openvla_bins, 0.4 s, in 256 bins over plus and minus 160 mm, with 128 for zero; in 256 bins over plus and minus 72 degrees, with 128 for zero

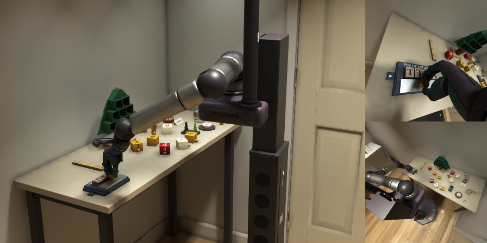R -268 198 1996, 1 95 30, -52 -25 82, 17, tips 7 32 123, 25 62 125, 6 65 125, -10 43 56, -22 42 51. Base. Camera 863, -1 -95 -31

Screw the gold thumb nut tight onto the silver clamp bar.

128 128 128 128 128 128 58 114 99 140 131 143 133 128 144 134 128 128 128 128 128 128 128 128 128
